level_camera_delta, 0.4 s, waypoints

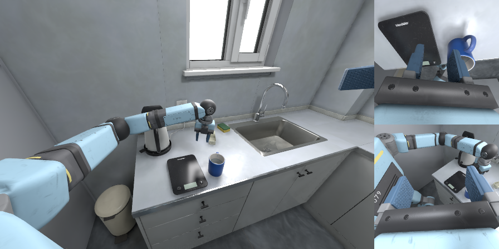R 286 46 192, -92 18 34, 34 -3 94, 94. L 81 398 536, -8 100 0, 99 8 -13, 43. Camera 563, 0 51 86, 100 0 0

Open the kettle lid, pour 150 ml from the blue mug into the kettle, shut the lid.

R500500500 L558537495470510499500
